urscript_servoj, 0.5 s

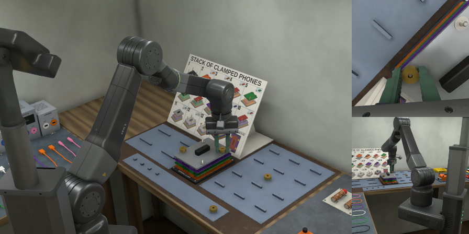R joints 32 50 69 0 61 141, 528 -366 73, 0 0 -100, -12 99 0, 24. Torso joints 472. Camera -1004 -496 1038, 87 16 -47, 15 -99 -7
servoj([0.5543, 0.8718, 1.2007, 0.0006, 1.0659, 2.4643])
rq_move(198)
set_torso([0.472])

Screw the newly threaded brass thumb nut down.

servoj([0.5537, 0.8714, 1.2016, 0.0000, 1.0670, 2.8980])
rq_move(172)
